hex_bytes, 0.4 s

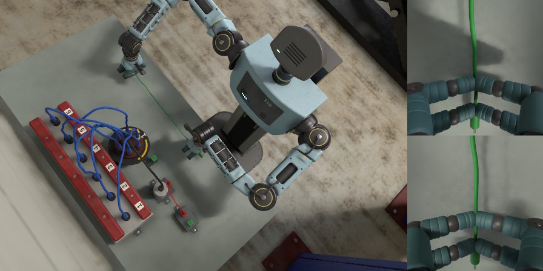R -105 1248 714, 0 100 0, -76 0 -65, 0, tips 19 -4 107, 19 5 107, -19 7 107, -19 -6 107. L 184 1250 366, 0 100 0, 77 0 63, 0, tips 19 4 107, 19 -5 107, -19 -6 107, -19 7 107. Base. Camera 1263, 16 93 32, 98 -17 0

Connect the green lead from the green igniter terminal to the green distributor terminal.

8088027CA800800800FFF8007D982E80084885080083A8518007C08527FA7FF7C3800800800FFF8008338348007AC86A8007B5869800847869800800800
